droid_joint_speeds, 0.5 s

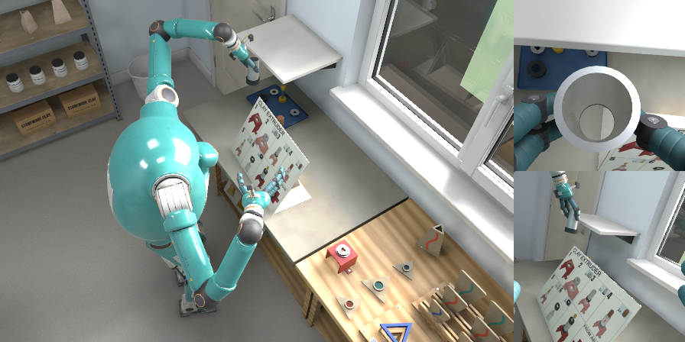R joints 14 51 44 133 126 -70 52, 306 -237 445, 37 93 -7, 89 -34 29, 126, tips 0 -75 146, 12 74 147, -12 74 147. L joints 63 107 -27 121 -85 81 -31, 427 386 385, 52 6 -85, 28 -95 11, 40, tips 0 28 145, 12 -30 146, -12 -30 146. Torso joints 479. Base. Camera 53 -1176 1665, 16 61 -78, 97 -24 1

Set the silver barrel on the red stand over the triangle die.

[0.00, 0.00, 0.01, 0.00, 0.00, 0.00, 0.00, 0.00, 0.000, 0.000, 0.000, 0.000, 0.000, 0.000, 0.000, 0.000, 0.000, 0.66, -0.71, -0.01, -0.12, -0.09, 0.51, -0.65, 0.80, 0.000, 0.000, 0.000, 0.000, 0.000, 0.000, 0.000, 0.000, 0.000, 0.000, 0.000, 0.000, 0.000]
